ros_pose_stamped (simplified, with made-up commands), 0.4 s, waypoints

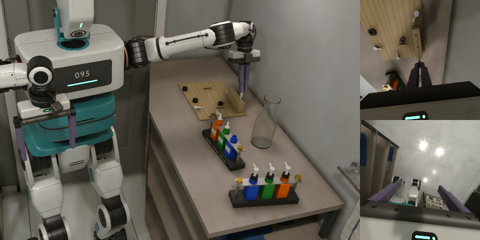R 333 -168 257, 0 0 -100, 0 -100 0, 128. L 102 732 127, 31 -6 -95, 18 98 0, 7. Base. Camera 1310 -381 1088, -67 45 -58, 49 87 10
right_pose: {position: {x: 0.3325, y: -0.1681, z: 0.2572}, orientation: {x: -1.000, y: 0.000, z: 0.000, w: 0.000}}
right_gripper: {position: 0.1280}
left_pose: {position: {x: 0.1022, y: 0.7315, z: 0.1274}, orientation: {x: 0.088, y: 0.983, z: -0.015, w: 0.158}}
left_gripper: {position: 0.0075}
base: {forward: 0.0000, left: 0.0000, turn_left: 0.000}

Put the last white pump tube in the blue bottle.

left_pose: {position: {x: 0.1030, y: 0.7305, z: 0.1809}, orientation: {x: 0.088, y: 0.983, z: -0.014, w: 0.158}}
left_gripper: {position: 0.0052}
